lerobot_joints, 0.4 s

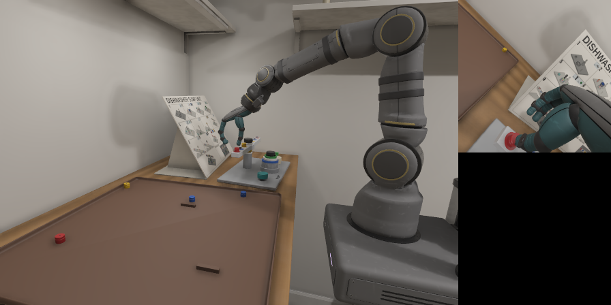R joints 24 -1 -1 113 20 34 -32, 466 -132 135, 0 0 -100, 100 -10 0, 30, tips 13 17 105, 20 60 105, 6 60 105. Torso joints 475. Base. Camera 265 622 283, 26 -94 -23, -96 -27 3
{"j1.pos": 23.6, "j2.pos": -1.4, "j3.pos": -0.6, "j4.pos": 113.4, "j5.pos": 20.0, "j6.pos": 34.2, "j7.pos": -31.7, "grip.pos": 37, "thumb_x.pos": 12.9, "thumb_y.pos": 16.8, "thumb_z.pos": 105.2, "index_x.pos": 19.8, "index_y.pos": 59.5, "index_z.pos": 105.1, "middle_x.pos": 5.7, "middle_y.pos": 59.5, "middle_z.pos": 105.3, "t1.pos": 475.0, "forward.pos": 0.0, "left.pos": 0.0, "turn_left.pos": 0.0}

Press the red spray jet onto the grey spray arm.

{"j1.pos": 23.9, "j2.pos": -4.9, "j3.pos": -1.4, "j4.pos": 117.9, "j5.pos": 21.4, "j6.pos": 33.5, "j7.pos": -33.9, "grip.pos": 35, "thumb_x.pos": 12.8, "thumb_y.pos": 18.3, "thumb_z.pos": 104.2, "index_x.pos": 20.0, "index_y.pos": 60.1, "index_z.pos": 105.4, "middle_x.pos": 5.7, "middle_y.pos": 59.6, "middle_z.pos": 105.3, "t1.pos": 475.4, "forward.pos": 0.0, "left.pos": 0.0, "turn_left.pos": 0.0}
